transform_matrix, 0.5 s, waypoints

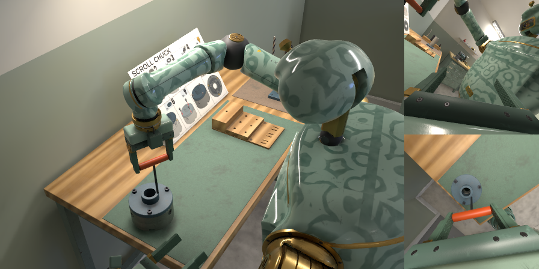R 477 -69 220, -1 0 -100, -60 -80 1, 83. L 300 110 175, -41 -89 22, -75 46 47, 110. Base. Camera 51 568 897, 32 -72 -62, -92 -39 -2
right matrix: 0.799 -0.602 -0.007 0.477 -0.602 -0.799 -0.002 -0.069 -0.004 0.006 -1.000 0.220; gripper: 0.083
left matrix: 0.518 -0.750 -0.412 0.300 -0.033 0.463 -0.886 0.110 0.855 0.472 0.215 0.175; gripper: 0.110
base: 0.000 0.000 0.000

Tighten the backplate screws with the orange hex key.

right matrix: 0.746 -0.665 -0.010 0.475 -0.665 -0.746 -0.010 -0.103 -0.001 0.013 -1.000 0.204; gripper: 0.073
left matrix: 0.518 -0.750 -0.412 0.301 -0.034 0.463 -0.886 0.109 0.855 0.473 0.214 0.175
base: 0.000 0.000 0.001
